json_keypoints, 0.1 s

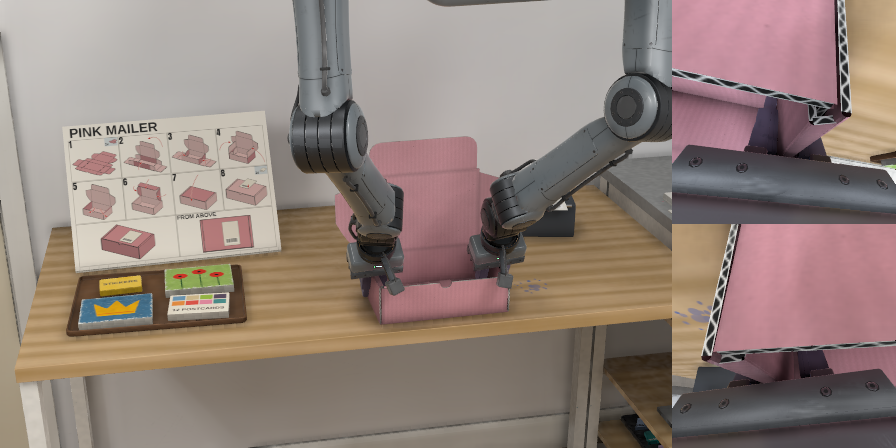R 290 -117 767, 56 -10 -83, 5 99 -9, 28. L 303 110 769, 54 -8 -84, 6 100 -5, 17. Base. Camera -1366 534 1585, 91 -19 -37, -22 -98 -2
{"right": {"points": [223.8, -104.4, 865.6, 289.3, -140.5, 768.8, 291.5, -93.2, 764.4]}, "left": {"points": [238.0, 119.6, 869.7, 303.9, 128.8, 768.1, 301.7, 91.7, 770.1]}, "base": [0.0, 0.0, 0.000]}

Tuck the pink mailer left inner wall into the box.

{"right": {"points": [222.2, -105.1, 861.7, 289.3, -142.0, 766.3, 291.8, -94.7, 761.6]}, "left": {"points": [235.8, 113.2, 869.0, 303.8, 126.2, 769.7, 301.7, 94.5, 769.2]}}
